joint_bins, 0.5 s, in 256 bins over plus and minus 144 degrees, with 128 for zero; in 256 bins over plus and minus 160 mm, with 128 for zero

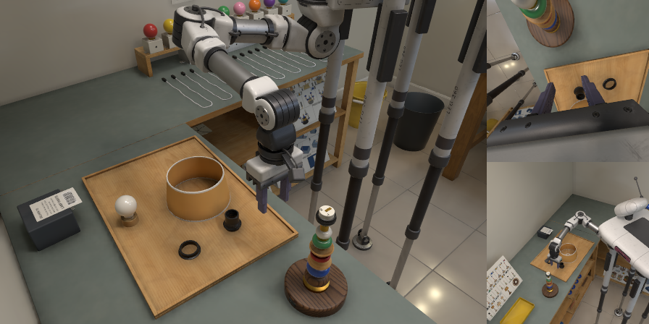R joints -10 102 -95 108 -80 81 0, 446 434 192, 1 1 -100, 88 47 1, 51. Torso joints 666. Base. Camera 580 1016 762, -10 -78 -61, -99 14 -3

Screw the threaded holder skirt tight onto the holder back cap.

140 125 120 134 121 121 149 118 128 128 128 128
